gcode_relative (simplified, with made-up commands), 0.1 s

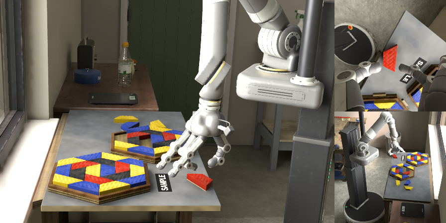R 155 477 899, 3 4 -100, 56 83 5, 42, tips 0 -34 158, 30 125 157, 0 31 160, -30 124 157. Base. Camera -270 1809 1465, 36 -89 -28, -92 -39 5

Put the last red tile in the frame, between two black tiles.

G91 G1 X0.0 Y0.1 Z-7.6 A0.0 B0.0 C0.0 S42.1
